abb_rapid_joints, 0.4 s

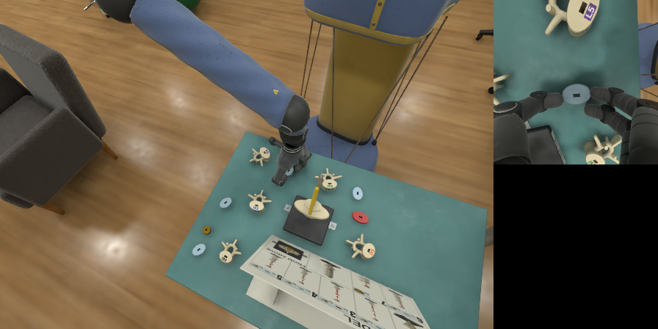R joints 90 13 -127 114 -56 -15 15, 539 11 14, 0 -1 -100, -99 14 0, 36, tips 0 -31 158, 15 32 160, -15 25 159. Torso joints 755. Base. Camera 927 216 871, -34 -36 -87, -57 81 -11
MoveAbsJ [89.6,12.6,-126.9,113.9,-56.0,-14.5,15.0], vmax, fine, tool0;
g_MoveTo 36.5;
Set_thumb [0.0,-30.8,158.4];
Set_index [15.2,31.6,160.2];
Set_middle [-15.2,24.8,158.7];
Set_torso [754.8];
Set_base [0.0,0.0,0.0];

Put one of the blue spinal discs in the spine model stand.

MoveAbsJ [93.0,13.1,-125.5,116.8,-57.5,-12.2,17.3], vmax, fine, tool0;
g_MoveTo 21.4;
Set_thumb [0.0,-24.8,156.4];
Set_index [15.2,23.3,158.2];
Set_middle [-15.2,24.5,158.7];
Set_torso [751.0];
Set_base [-0.1,0.1,0.0];
